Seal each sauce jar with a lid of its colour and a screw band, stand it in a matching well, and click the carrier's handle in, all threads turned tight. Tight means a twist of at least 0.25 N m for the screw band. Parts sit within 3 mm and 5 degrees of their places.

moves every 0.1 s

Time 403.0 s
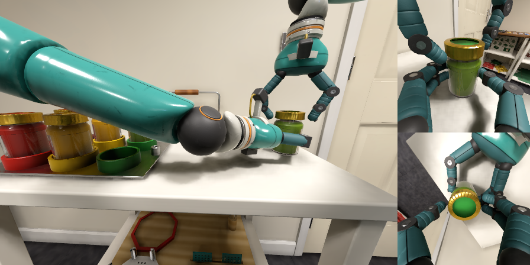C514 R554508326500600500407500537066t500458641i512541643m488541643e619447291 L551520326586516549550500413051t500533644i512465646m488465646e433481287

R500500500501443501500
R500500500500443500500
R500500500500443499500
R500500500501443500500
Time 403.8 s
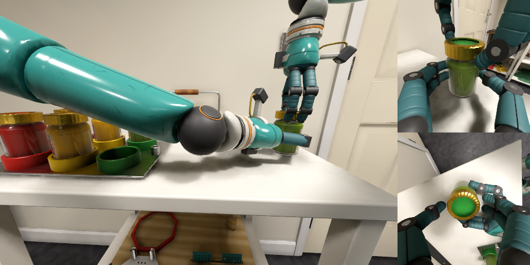C514 R554508326500600500474500403066t500458641i512541643m488541643e619447291 L551520326586516549550500413051t500533644i512465646m488465646e433481287

R500500500501447500500
R500500500501467500500
R500500500500488500500
R500500500500498500500
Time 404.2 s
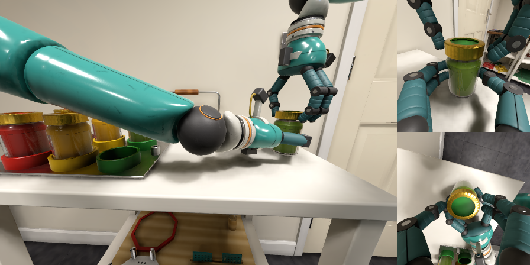C514 R554508326500600500524500403066t500458641i512541643m488541643e619447291 L551520326586516549550500413051t500533644i512465646m488465646e433481287

hold
Rt500502497i500496494m500496494
R500501500t500508492i500488488m500488488e500496499
R500502500t500512489
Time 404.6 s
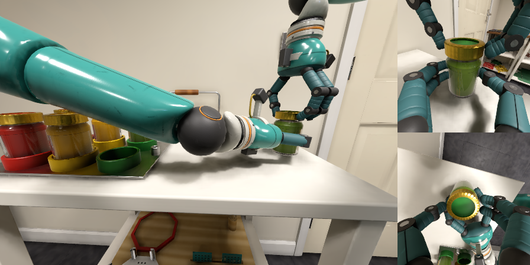C514 R554508326500600500524500403054t500463637i512533635m488533635e619447291 L551520326586516549550500413051t500533644i512465646m488465646e433482286

R500502500t500511493i500500501m500499501
R500503500t500515498i500494502m500494502
R500503499t500525496i500483499m500483499
R500503499500504500500t500531490i500472491m500472491
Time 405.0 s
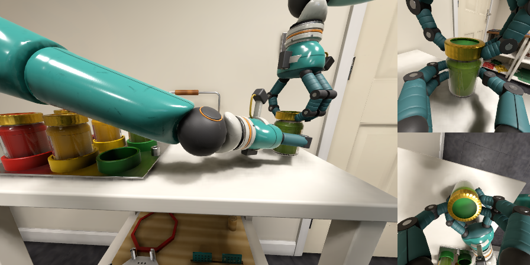C514 R554509327500600500524500403049t500467636i512533637m488533637e619447291 L551520326586516549549500413051t500533644i512465646m488465646e433482286

R500503499499523500500m500474491
R500503499499543500500t500531483i500474486m500474486
R500504499499553500500
R500503499499555500500i500475487m500475487 Lt500458481i500538486
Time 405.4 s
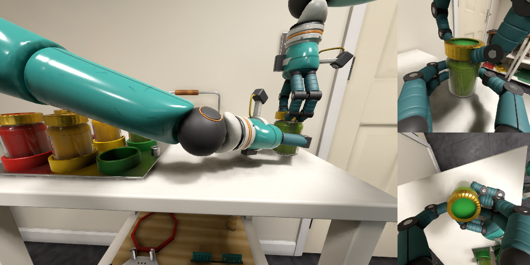C514 R554510327500600501464501407048t500466636i512532635m488531635e619447291 L551520326586516549550500413051t500533644i512465646m488465646e433482286

R500502499499556500500m500476489
R500502499499556500500
R500502499499556501500
R500502499499555501500
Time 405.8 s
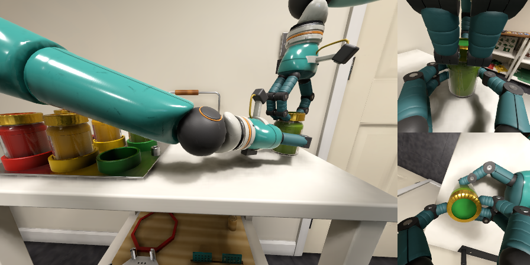C514 R554510326500600501407501464048t500467635i512532634m488532634e619447291 L551520326586516549549500413051t500533644i512465646m488465646e433482286

R500501500499555501500t500530486
R500501500499555500500
R500501500499556500500
R500501500499556501500e499497499
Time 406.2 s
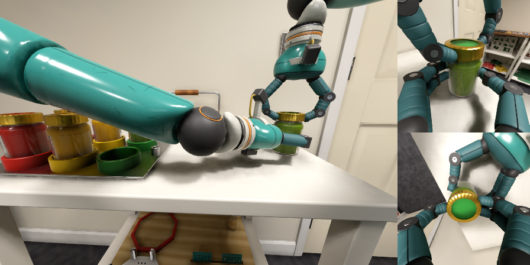C514 R554510326501600500410501543048t500466634i512532634m488531634e619448292 L551520326586516549549500413051t500533644i512465646m488465646e433482286

R500501500500556501500
R500501500500555500500
R500501500500555500500
R500501500500555501500
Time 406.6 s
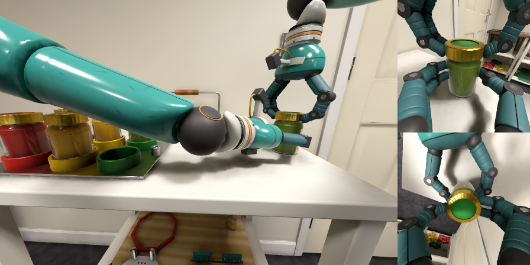C514 R554510327501600500470500595048t500466634i512532634m488531634e619447291 L551520326586516549550500413051t500533644i512465646m488465646e433481286

R500501499500555501500
R501501499499555500500
R501501500499555500500
R500501500500554500500
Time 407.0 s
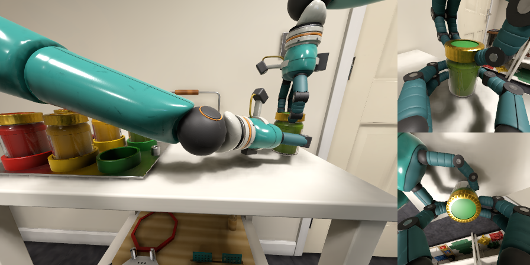C514 R554510327500600500548500588048t500466635i512531634m488531634e619447291 L551520326586516549550500413051t500533644i512465646m488465646e433481286

R500501499500547500500
R500501499500537500500
R500501500500522500500
Lt500460483i500540485m500540485
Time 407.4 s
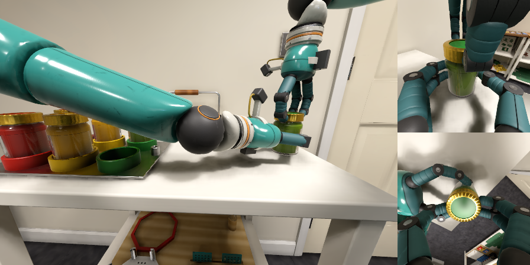C514 R554510326500600500580500560048t500466635i512532634m488530633e619447291 L551520326587516547548500412050t500531644i512464647m488464647e432482286

hold
L500500500
Lt500469489i500532490m500532490
Lt500489498i500511498m500511498
Lt500501500i500499500m500499500
Lt500502500i500498500m500498500
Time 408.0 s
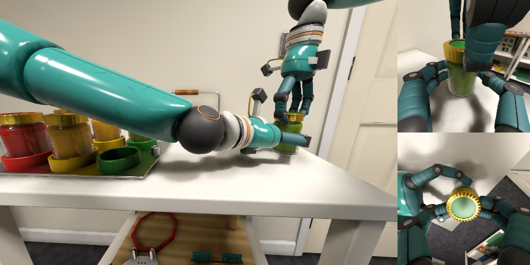C514 R554510326500600500580500560048t500466635i512532634m488530633e619447291 L551520326587516547548500412053t500533644i512462647m488463647e432482286

Lt500503500i500497500m500497500
Lt500503500i500497500m500496500
R499501500500501500500 Lt500514501i500489499m500490499
Li500492499m500492499
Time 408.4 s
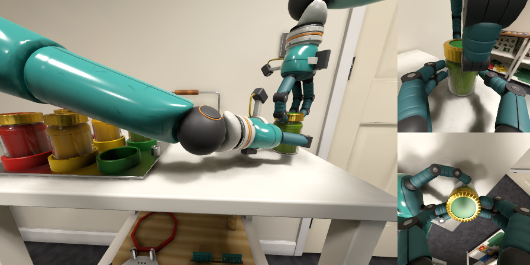C514 R555510326500600500581500558048t500466635i512532634m488530633e619447291 L551520326586516549549500413062t500538644i512458647m488458647e433481287

Lt500510501i500495499
Lt500504501i500499500m500498500
hold
hold
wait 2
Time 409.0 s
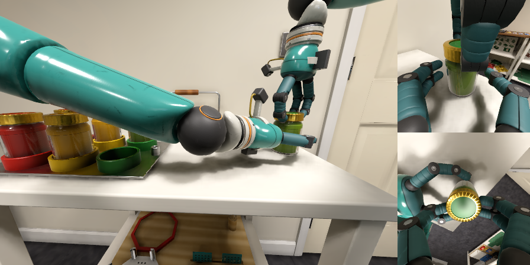C514 R555510326500600500582500558048t500466635i512532634m488530633e619447291 L551520326586516549550500413078t500548646i512453647m488453647e433481287

R499488500
R498475500500498500500e498492499
R491464499500494500500
R481459497500490500500 L498499499
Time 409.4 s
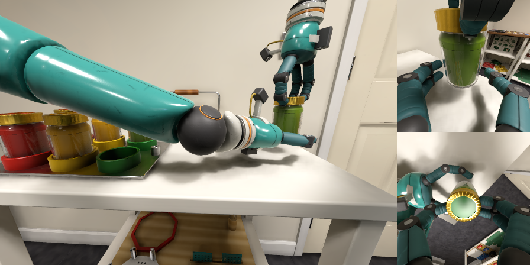C514 R552499326500600500578500562048t500466635i512532634m488530633e618445292 L551519326586516549550500413078t500548646i512453647m488453647e433481287

R468461494500483500500 L488498492
R456466492500476500500 L476497484
R448472491500472499500 L465495476e468487495
R445478490501470500500 L460494472e462486492
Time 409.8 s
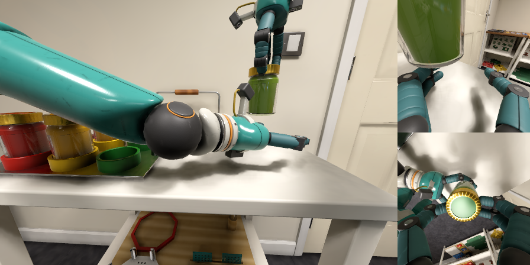C514 R532486323500600500551500586048t500466635i512532634m488530633e605443304 L539518318586516549550500413078t500548646i512453647m488453647e424478285

R444483489500470500500 L459494472e459491488
R444487489500469500500e446493528 L461495473
R442492489500469500500e445495524 L467495477
R441495490500469500500e442497520 L475496482
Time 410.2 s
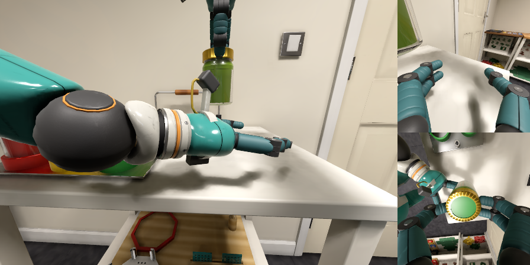C514 R508482319501600500508500600048t500466635i512532634m488530633e582441317 L524515307586516549550500413078t500548646i512453647m488453647e408475280

R442499490500468500500e443499515 L487499490
R443503489500468501500 L496499497
R443508489500469501500
R443512490500470501500
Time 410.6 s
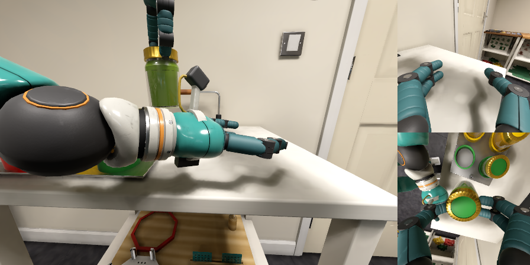C514 R482484314500600500461501592048t500466635i512532634m488530633e556442322 L522515305586516549550500413078t500548646i512453647m488453647e404474278

R449520491500473501500
R457527492500477501500
R471530494500484501500
R484529497501491500500e487512501
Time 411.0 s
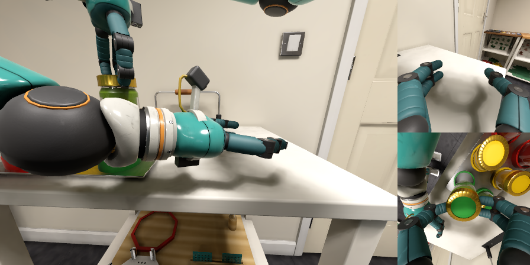C514 R466495312500600500436501577048t500466635i512532634m488530633e538448322 L522515305586516549550500413078t500548646i512453647m488453647e404474278

R494518499501496501500
R499506500500499501500
hold
hold
